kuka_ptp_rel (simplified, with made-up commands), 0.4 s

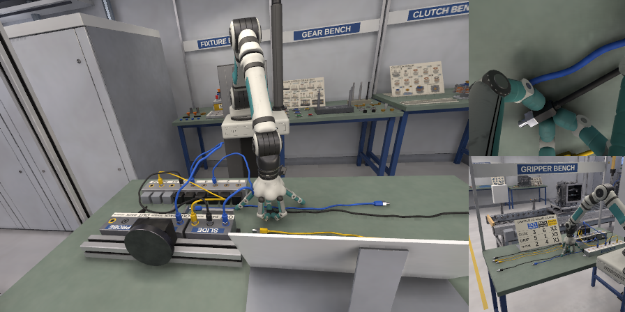R joints -10 41 102 0 38 6, 590 98 0, 0 0 -100, 100 7 0, 15, tips 0 -17 133, 113 -37 129, 9 12 133, -8 12 133, -108 -35 133. Torso joints 659. Base. Camera 1152 87 473, -90 -14 -41, -10 99 -11

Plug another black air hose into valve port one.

GRIP(0.1)
SET_thumb({thumb_x 0.0, thumb_y 4.7, thumb_z -3.6})
SET_index({index_x -8.7, index_y 2.9, index_z 7.1})
SET_middle({middle_x -2.9, middle_y -3.6, middle_z -3.3})
SET_ring({ring_x 2.6, ring_y -3.9, ring_z -3.5})
SET_little({little_x 9.9, little_y 3.5, little_z 8.7})
